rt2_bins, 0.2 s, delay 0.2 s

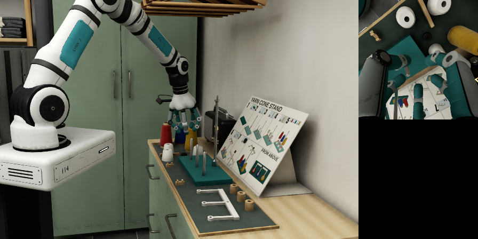R 289 557 147, 10 19 -98, 81 55 19, 48, tips 0 -33 146, 30 -10 147, 18 26 146, -18 26 146, -30 -10 146. Base. Camera 691 -740 463, -31 93 -20, 95 32 1

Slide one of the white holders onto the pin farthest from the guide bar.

0 109 142 123 130 122 145 158 128 128 128 128 128 128 128 128 128 128 128 128 128 128 128 128 128 128
